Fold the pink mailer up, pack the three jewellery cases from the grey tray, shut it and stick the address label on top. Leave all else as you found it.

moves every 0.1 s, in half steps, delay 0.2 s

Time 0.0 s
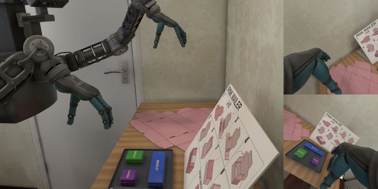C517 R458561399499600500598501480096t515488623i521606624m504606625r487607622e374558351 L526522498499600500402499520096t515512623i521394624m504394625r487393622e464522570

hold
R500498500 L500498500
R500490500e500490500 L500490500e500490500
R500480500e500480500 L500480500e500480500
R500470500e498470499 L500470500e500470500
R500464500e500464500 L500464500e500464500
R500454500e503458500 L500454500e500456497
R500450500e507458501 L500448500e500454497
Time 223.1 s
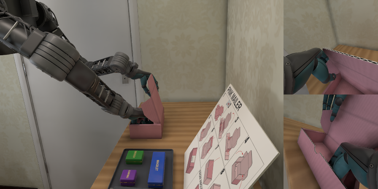C517 R495613490520597517589475539000t521544580i517548625m506544575r490540566e439517405 L505579519531595491437514424036t515474624i520421626m504425626r488428621e408550567

Ri498512503 Li501512498m500505499r500502501
Ri498514503 Li501514498m500506499
Ri498511503 Li501515498r500501500
Ri498512502 Li501516498m500505500
Ri498510502 Li501518497m500504499
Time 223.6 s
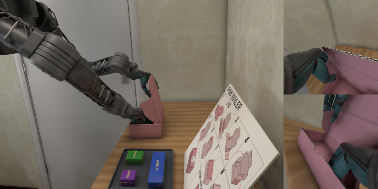C517 R495613490519597517589475539000t521544580i517549625m506544575r490540566e439517405 L505579519531595491437514424035t515475624i520422626m504428625r488430622e408550567

Rt500501500i498511502 Li501518497m500504499
Ri498512502 Li501519496e485510477
Li501518496m500501500e469520456
Li500518496m500499501e461522444
L495500491500502500500i500519496m500498501e464518447
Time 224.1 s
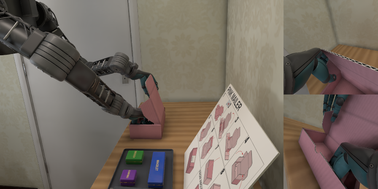C517 R495614490520597517589475539000t521544580i517549625m506544575r490540566e439517405 L505579519531595491437514424030t515475624i521427626m504432624r488431621e405552563

Li499519495m500499500e477510465
Lt500501500i500519495
Ri498510502 L495500491
Li500519495
Li499519494
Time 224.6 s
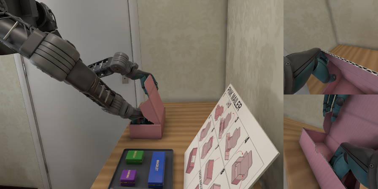C517 R495613490520597517589475539000t521545580i517549625m506544575r490540566e439517405 L505579519531595492437514424030t515475624i522429626m504431625r488431621e400554556

hold
Ri498509502 L497496495497506500500t500501500i499516495m500499501r500499500
L495476512497520500500i499515495e506496552
L497456532496534499500t500502500i500513495m500498500r500498500e512486598
Ri499508502 L506448546498540499500i500507497e513480607
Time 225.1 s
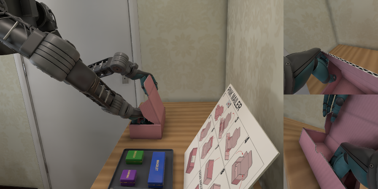C517 R495614490520597517589475539000t521545580i517550625m506544575r490540566e439517405 L505578519530595489433513426027t515476625i521437624m504430626r488430621e400554560

Rt500499500i499507502 L513454550497540500500i500498500m500498500r500498500
R493524499 L511464543497540500500t500501500i500494502m500499500
Ri499505501 L505472541497538500500t500501500i500488504m500499500
Ri499505501 L499480533497538500500i500488504
L499484530497538500500t500501500i500490502m500499500r500499500
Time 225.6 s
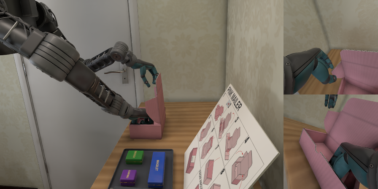C517 R495613490520596517589475539000t521544580i517550625m506544575r490540566e439517405 L506568529525594478414512450028t515478625i521440622m504429625r488428621e401550582

Ri499503501 L498488527497538500500i500495501
Ri499504501 L501494527494538501500t500502500i500497500m500498500r500499500
L511502527487536503500m500499500
Ri499503501 L524514525479528503500t500503500i500497500m500498500r500498500
L539528519471516504500
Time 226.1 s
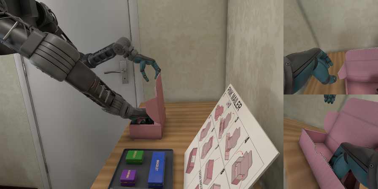C517 R495613490520596517589475539000t521544580i517550625m506544575r490540566e439517405 L507565535516593468402510481037t515479624i521428625m504427625r488427621e400543596

L548542511465504508500t500503500i500497500m500497500r500497500
Ri500503501 L553550508464498509500
Ri500502500 L553552505464496509500t500503500i500498500m500497500r500497500
L544546503467496509500i500498500
L531538497474496507500
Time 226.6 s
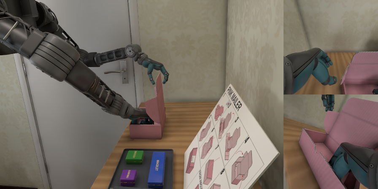C517 R495613490520596517589475539000t521544580i517549625m506544575r490540566e439517405 L518573538507582443401501488043t515482624i521424625m504424625r488424621e405542594

L510524488483496504500
Ri500501501 L493512484
Ri500500501 L489504488
Ri500499500 L491502495500500500500
Ri500498499
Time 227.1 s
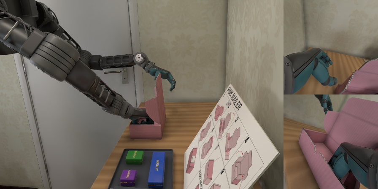C517 R496613490520596517589475539000t521544580i517549625m506544575r490540566e439517405 L523579535506571430401494486047t515484624i521422625m504422625r488422621e408543589

hold
L497502500
R486526499i500499499
hold
R486526499
hold
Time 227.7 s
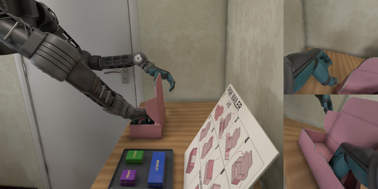C517 R496614490520596517589475539000t521543580i517546624m506544575r490540566e439517406 L522579535506571430401494486047t515484624i521422625m504422625r488422621e407543589

L494504501
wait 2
Rt500501500
hold
Ri500501500 L490502497499500494500
L481502492499502486500
L473506488498502480500e465512510
L473504488497502479500
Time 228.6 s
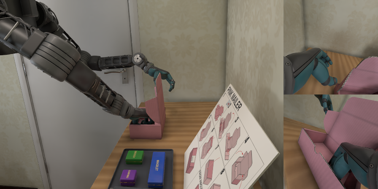C517 R496614490520596517589475539000t521544580i517546624m506544575r490540566e439517406 L521579534508571430401499487047t515484624i521422625m504422625r488422621e405544590

L478504489497500485500
L485504490498500493500t500499500i500501500m500501500r500501500
L489502485501510498500t501499500
Ri500501501 L489502478503524500500
L490502474503534500500t501499500i500501500
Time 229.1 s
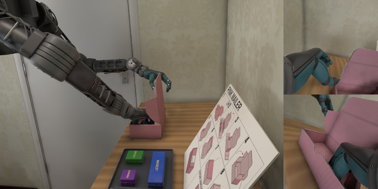C517 R496614490520596517589475539000t521544580i517547624m506544575r490540566e439517406 L517580531514569429401509490045t514483624i521423625m504423625r488423621e400546591

Ri499502501 L492504472503538500500m500501500r500501500
Ri499502501 L492502472503540500500t501496500i500502500
L492502472504538501500t500499500i500501500m500501500
L492502472504538501500t501497500i500502500m500501500r500501500
L493502471504538498500t501500500i500501500m500501500
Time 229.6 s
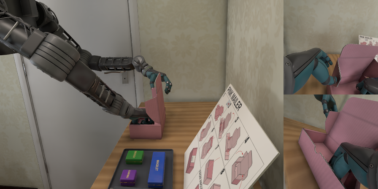C517 R496613490520596517589475539000t521544580i517548625m506544575r490540566e439517405 L515580524491571430403510522041t515480624i521425625m504424625r488424621e410542590

Ri500501500 L493502471503534500500t501498500i500502500r500503500
L493500468503524500500t501492499i500504500m500503500r500505500
Ri499500500 L493500474t502487498i500507499m500504499
Ri500500501 L495502478t502486497i500507499m500504499r500505500
L497504485499494502500t502492498
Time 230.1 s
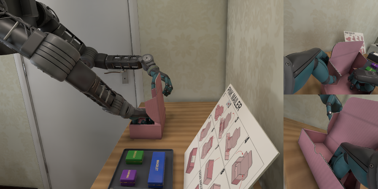C517 R496613490520596517589475539000t521544580i517548624m506544575r490540566e439517405 L513579517476573436411510545030t514474624i521428625m504428625r488429621e418539584

Ri500502500 L499502486499490502500t502492499i500508499m500503500r500504500
L498502490499486502500t501493499i500508499m500504500r500503500
Ri499503501 L499502492499486502500t502491498i500507498r500503500
L498502493497486500500t502490497i500508498m500505499r500504500
L499502494498484499500t502490497
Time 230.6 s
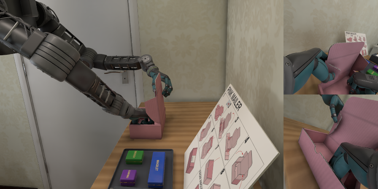C517 R496614490520596517589475539000t521544580i517547624m506544575r490540566e439517405 L514580514480572433408509537018t514467623i521435624m504432624r488433621e416540584

L500500497500484500500t501492498i500506499
L501500496499484502500i500505499m500502500r500502500
Ri500501500 L500500497497488500500i500505499m500502500
L498502499498492499500t500500501i500502500m500501501r500503500
R487526500 Lt501499500i500502500m500501500
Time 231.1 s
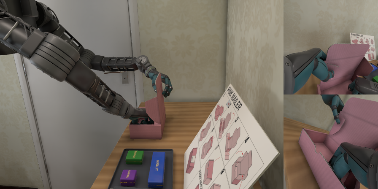C517 R495613490520596517589475539000t521544580i517548625m506544575r490540566e439517405 L515580513489571431404510526007t514461621i521440623m504437624r488437621e413542584

Ri499503501 Lt501500500i500501500
Ri499504501 Lt500501500i500501500r500502500
Lt500501501m500500501
Ri499502501
Ri499504501 Li500501500
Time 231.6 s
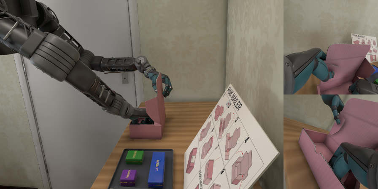C517 R495613490520596517589475539000t521544580i517549625m506544575r490540566e439517405 L515579513490571430403510524011t514464623i521440624m504437624r488441621e413542585

Ri500499500 Lt501497500m500501500
Ri499502501 Lr500501500
Ri499503501 Lt500497499i500502500
Ri500500499 Lt500497499i500503500m500501500
Ri500499499 Lr500501500
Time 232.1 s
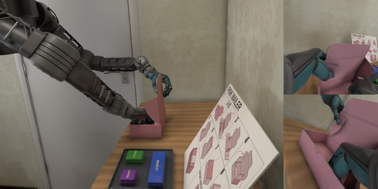C517 R495613490520596517589475539000t521544580i517549625m506544575r490540566e439517405 L515579513490571430403510524010t514464623i521439624m504438625r488441621e413542585

Ri500501500 Lt500496499i500504499m500501500
Lt500497499i500503499
Ri500502500 Lm500501500r500501500
R487526500
hold
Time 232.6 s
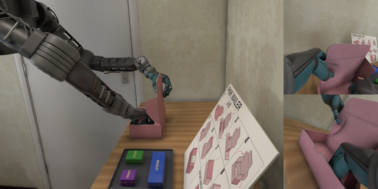C517 R496614490520596517589475539000t521544580i517547624m506544575r490540566e439517406 L515579513490571430403510524008t514463623i521440625m504440625r488442622e413542585

L494502501500504500500t500496499i500503499
R486526499 L493502502502508501500t500495499i500504499m500501500r500501500
Ri499502501 L495502503502510501500t500493498m500501499
L495502503500508500500t500496499i500503499
Ri499503501 L493502505500508500500t500500499i500501500m500499500r500499500
L492502506502508501500t500503500i500499500m500498501
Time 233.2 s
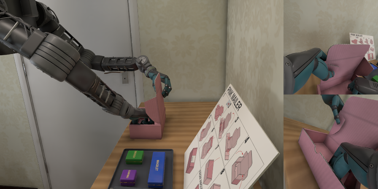C517 R496614490520596517589475539000t521544580i517547624m506544575r490540566e439517405 L515579513486571431405510530006t514462623i521441625m504441624r488443622e414542584

L495502506502510501500t500504500i500497500m500496501r500496500
L495502506501510498500t500501500i500500499m500499500r500499500
L495502506501510498500t500501500i500499500m500497500r500497500
L494502508502510501500t500507500i500494500m500493500r500490500
L494502511502512501500t501509501i500493500
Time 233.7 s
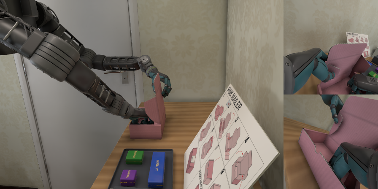C517 R495614490520596517589475539000t521544580i517548625m506544575r490540566e439517405 L514580514481572433408510537015t514467623i521436625m504438625r488440622e416540584

L495502512502512501500t501512501i500491500m500493501r500490500
L497502513500510500500t501511501m500495501r500494500
L498502519t501511500i500495500m500494500r500494500
L497502526500496500500t501506500i500498500
L500502531500486500500t501501500m500497500r500497500
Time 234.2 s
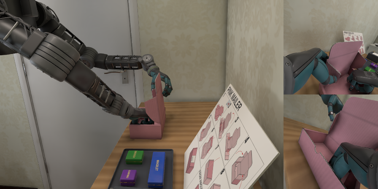C517 R496614490520596517589475539000t521544580i517548625m506544575r490540566e439517405 L513580517475572435411510545041t515482624i521426625m504428626r488427622e418539584

L502504533499474502500t500498500e469506531
L503502531496466502500i500499500m500499500r500499500
L502502533496462502500m500499500
L503500531497460500500m500498500r500499500
L507502532497462500500i500499500m500499500
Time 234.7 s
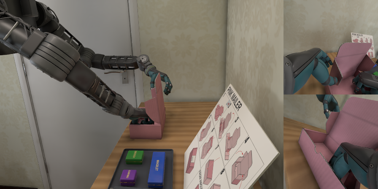C517 R495614490520596517589475539000t521544580i517548625m506544575r490540566e439517405 L515580526492571430403509520044t515483624i521424625m504424625r488424622e411541591

Ri499503501 L509502533496464499500t500501500i500499500m500499500r500498500
L509500530494468501500r500499500
Ri499502501 L505500525497472500500
L506500518497480500500
L504502511500488500500
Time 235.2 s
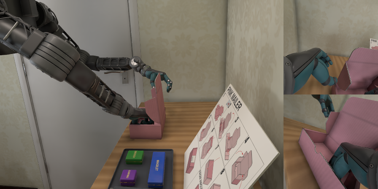C517 R495613490520596517589475539000t521544580i517549625m506544575r490540566e439517405 L518579532511569428401510494046t515484624i521423625m504423625r488422622e403543594

Ri500501500 L501502506500494500500
R487526500
Ri499500500 L496502502
Ri500499500
hold
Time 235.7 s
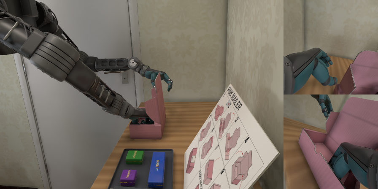C517 R496613490520596517589475539000t521544580i517548625m506544575r490540566e439517405 L519579534516568429401510488046t515484624i521423625m504423625r488422622e402544594

Ri500501500
Ri500501500
Le494514479
Ri499503501 Le487528459
Ri499503501 Le485534443
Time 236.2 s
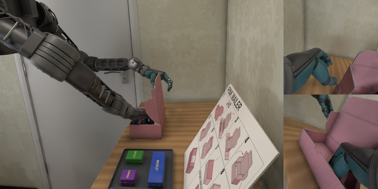C517 R496614490520596517589475539000t521544580i517547624m506544575r490540566e439517405 L519579534516569429401510488046t515484624i521423625m504423625r488422622e401545592

R487526500 Le487532440
L497502503e488528439
L496504502e492522447
L496504502e495510468
hold
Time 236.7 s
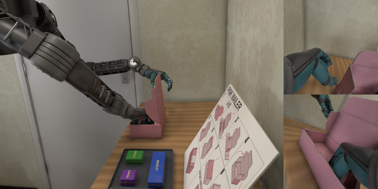C517 R495614490520596517589475539000t521544580i517548625m506544575r490540566e439517405 L519579534516568428401510488046t515484624i521423625m504423625r488422622e398552578

hold
hold
R482484503 L489502501510506498500
R475440508e517454480 L483502502519512495500t500498500i500501500r500501500
R471402513496504502500i500501500e525432476 L479502501524516493500t500499500m500501500
R464396506492512506500i500499500e524428481 L483498499523518491500r500502500
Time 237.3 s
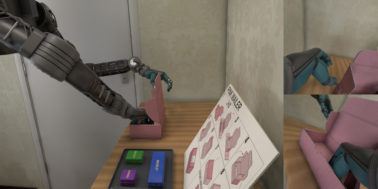C517 R493611490519597517589476539000t521544580i517549625m506544575r490540566e440514403 L518580534514571431401511491046t515484624i521423625m504423625r488422622e397552578

R447414485485520511500e515438479 L477502499525518492500t500494500i500503500m500502500
R442430463484526513500e506448477 L476502501524518493500t500499500i499500500m499500500
R454458431487526513500e490464458 L477504499524518493500t500494500i500503500m500502500r500501500
R463480407491524511500e476472438 L478502498525518492500t500501500i500501500r500501500
R471498391495522509500e462482427 L477504499525518492500
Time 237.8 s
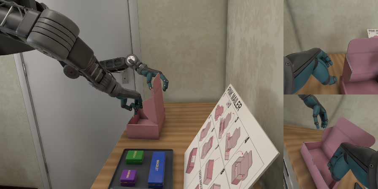C517 R481589485513599505596486525000t521544580i517548624m506544575r490540566e443499396 L512580535510584447402518511040t515480624i521425625m504424625r488424622e396550584

R474500387498520506500e453482422 L476502498522518492500t500501500r500501500
R475502389499522504500e447486425 L474502500522518492500m500501500
R471502391497522503500e442488429 L473502498522520492500
R467504392497524503500e437490432 L470498499521522494500
R466502394499526502500e431488433 L466496498519522495500t500501500i500499500m500499500r500499500
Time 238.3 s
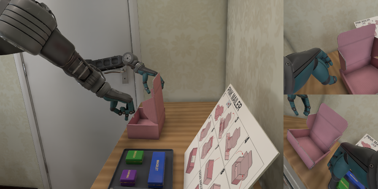C517 R475588459509600501599491509000t521544580i517548624m506544575r490540566e431495377 L506581535509592462407521529038t515480624i521426625m504426625r488425622e394549589

R463504391500528500500e429488439 L458492494518524497500
R463502391500526500500e419490441 L450486492515526497500t500503500i500497500m500497500r500498500
R464502393500526500500 L444480493513528497500i500498500
R466502400500526500500 L445482494511526499500
R478502435 L464488496506518499500
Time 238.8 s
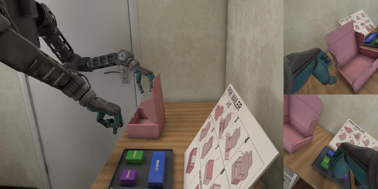C517 R465589432508600499599492486000t521544580i517548624m506544575r490540566e411492361 L496579535507597476416519551042t515481624i521424625m504425625r488424622e391546597

R492500475 L486494499502508501500
hold
R500500500499502502500
hold
hold
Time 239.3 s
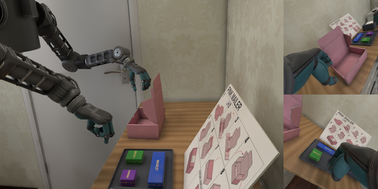C517 R461589421508600498597492477000t521544580i517548624m506544575r490540566e404491358 L489577534505598479422517560044t515483624i521424625m504424625r488424622e390544600

hold
hold
L503500500
hold
L503498500
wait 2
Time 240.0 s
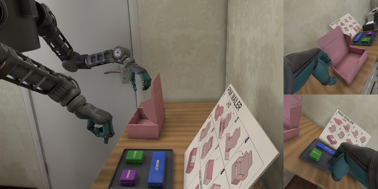C517 R461589421507600498597492476000t521544580i517548624m506544575r490540566e404491358 L490577534505598479422517560044t515483624i521424625m504424625r488424622e390544600

hold
B501500503
B503500516
B505499534
L502500501 B508498551
B509498559
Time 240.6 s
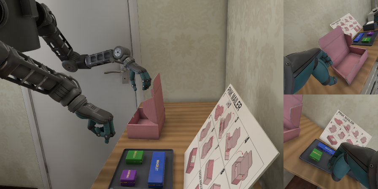C517 R465589425508600498598492481000t521544580i517548624m506544575r490540566e411491360 L489577539506598479419517557044t515483624i521424625m504424625r488423622e387544601

R502500501 B509498556
B506498543
B503498524
hold
hold
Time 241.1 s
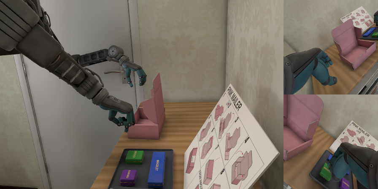C517 R479589442508600499600492496000t521544580i517548624m506544575r490540566e436491369 L484577558509598480411517543044t515483624i521424625m504424625r488423622e372544603

hold
hold
hold
hold
Ri500501501
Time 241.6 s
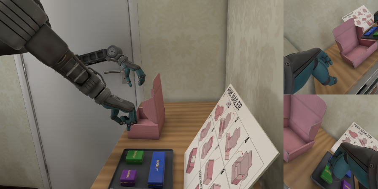C517 R479589442508600499600492497000t521544580i517548624m506544575r490540566e436491369 L483577559509598480411517543044t515483624i521424625m504424625r488423622e372544603

Rt500500511i499512503m500500506r500500502
Rt497488533i500532504m499507526r500497516
Rt494461543i502547501m498533545r498517544
Rt495449532i503546498m498556543r498548553
Rt497457512i504531496m499550524r498563538
Rt499476499i503517496m501530506r499552513
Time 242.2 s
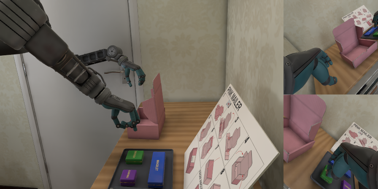C517 R479589442508600499600492497069t516504626i519594627m503583624r488566618e436491369 L484577559509598480411517542044t515483624i521424625m504424625r488423622e372544603

Rt500489498i502508498m500515500r500523501
Rr500511498
Rm500505499
hold
Re487514494
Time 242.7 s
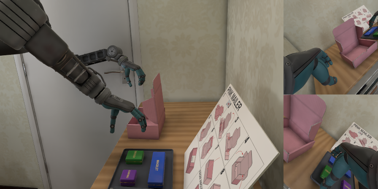C517 R479589442508600499600492497096t515488623i521604625m504606626r487606622e436491369 L484577559509598480411517542044t515483624i521424625m504424625r488423622e372544603

Re476522488
Re475524490
Re476522491
Re476522491
Re478520492
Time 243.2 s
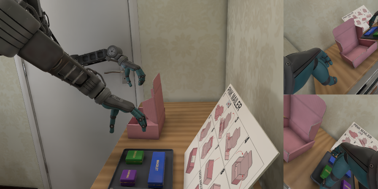C517 R479589442508600499600492497096t515488623i521604625m504606625r487607622e431496367 L484577559509598480411517542044t515483624i521424625m504424625r488423622e372544603

Re478520492
Re478522495
R500500500e477524497
Re478520495
Re478522498
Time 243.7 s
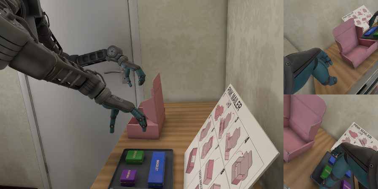C517 R479589442508600499600492497096t515488623i521604625m504606625r487607621e426501365 L483577559509598480411517542044t515483624i521424625m504424625r488423622e372544603

R500500500e478520498
Re476522498
Re476522498
Re474524500
Re474524500
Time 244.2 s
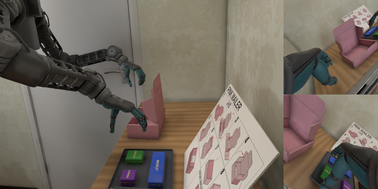C517 R479589442508600499600492497096t515488623i521604625m504606625r487607622e420507364 L484577559509598480411517543044t515483624i521424625m504424625r488423622e372544603

R500500500e470528501
Re467530502
Re465534505
Re464536506
Re460538508
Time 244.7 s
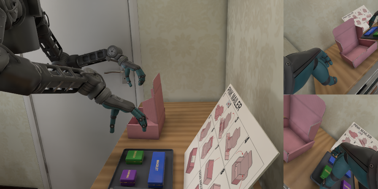C517 R479589442508600500600492497096t515488623i521604625m504606625r487607621e412514365 L483577559509598480411517542044t515483624i521424625m504424625r488423622e372544602

R501500498e454540512
R500500497e449544518
Re445548522
Re443552528
R500500500e442554535
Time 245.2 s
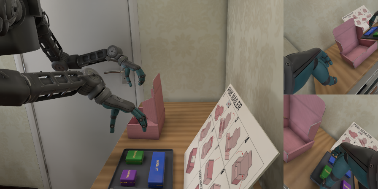C517 R479589442508600500600492497096t515488623i521604625m504606625r487607621e400524368 L484577559509598480411517542044t515483624i521424625m504424625r488423622e372544603

R500500500500502500500e439556543
Re438556550
R500500497e437554557
R500500497498500499500e453540547
Re477520525
